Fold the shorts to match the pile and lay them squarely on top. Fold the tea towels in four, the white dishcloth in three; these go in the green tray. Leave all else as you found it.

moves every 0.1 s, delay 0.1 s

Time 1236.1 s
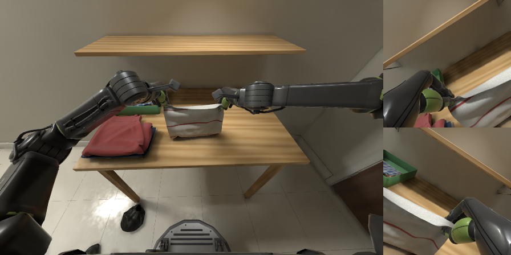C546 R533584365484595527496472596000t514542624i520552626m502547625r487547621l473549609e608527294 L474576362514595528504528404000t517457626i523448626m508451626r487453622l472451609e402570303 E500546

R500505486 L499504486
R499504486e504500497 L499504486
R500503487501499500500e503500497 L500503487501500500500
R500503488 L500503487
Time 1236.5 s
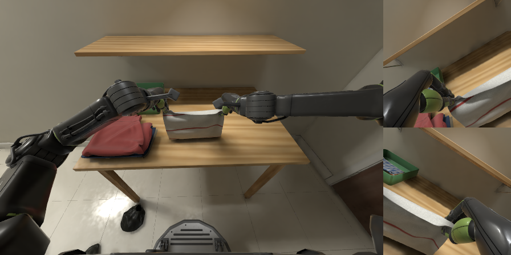C546 R533586359483594529496470595000t514542624i520552626m502547625r487547621l473549609e610528293 L474578357514594530504530405000t517457626i523448626m508451626r487453622l472451609e400572301 E500546

R500503488 L500502487
R500502488501500500500 L500502488
R500501488 L500501489
L500501493500500500500
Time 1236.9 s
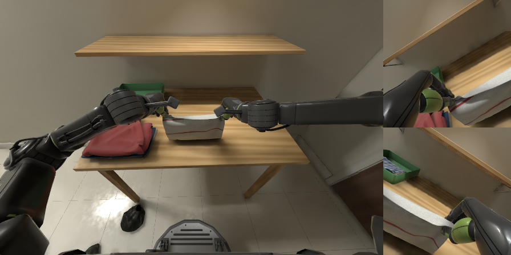C546 R533587354483594530496469595000t514542624i520552626m502547625r487547621l473549609e612529291 L474579352514594530504530405000t517457626i523448626m508451626r487453622l472451609e399573300 E500546

R500499497
hold
hold
hold
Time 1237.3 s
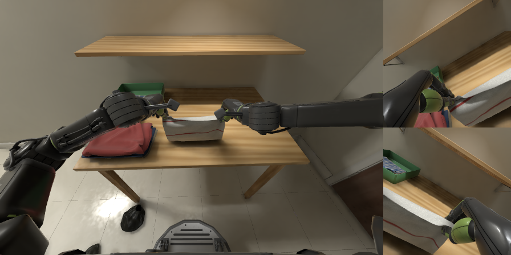C546 R533587354483594530496469595000t514542624i520552626m502547625r487547621l473549609e612529291 L474579351514594530504530405000t517457626i523448626m508451626r487453622l472451609e399573300 E500546

hold
R500499496499500500500 L500498495
R500498492498500499500 L499498491499500500500e498496500
R500498491498500499500 L499498489498500500500
R499498490498500500500 L500498489497500500500
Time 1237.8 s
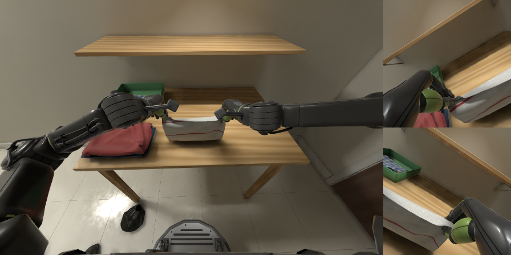C546 R533587351484595527496472596000t514542624i520552626m502547625r487547621l473549609e612528291 L474579348514595529504529404000t517457626i523448626m508451626r487453622l472451609e399572300 E500546

R499498490498500500500 L500498489497500500500
R500499489497500500500 L500498489497500500500
R500499489497500500500 L500498488497500500500
R500499488497500500500 L500498487497500500500
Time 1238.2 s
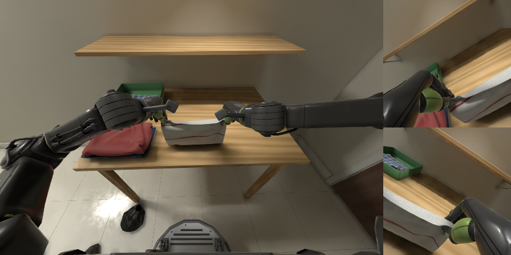C546 R532587347484596524496475597000t514542624i520552626m502547625r487547621l473549609e613527290 L474578344515596525504524403000t517457626i523448626m508451626r487453622l472451609e399572300 E500546

R500498487497500499500 L500499486497500500500
R500498487498500499500 L499499486
R500499488498500500500 L499500486498500500500e499495500
R500500488498500500500e501496497 L500500487e497492500
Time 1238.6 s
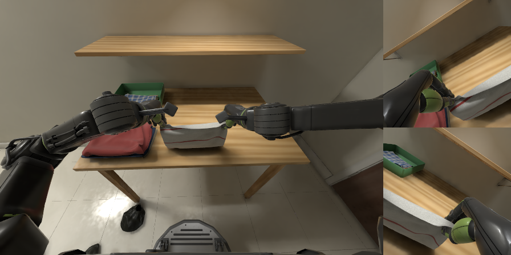C546 R533587341484597520496479598000t514542624i520552626m502547625r487547621l473549609e613526288 L474578338515597521504521402000t517457626i523448626m508451626r487453622l472451609e399571301 E500546

R500500488498500500500 L500500487498500500500e497492500
R500500489 L500500488498500500500e497492500
R500500490499500500500 L500501489498500500500e497492500
R500500490498500500500 L499500489e496492499
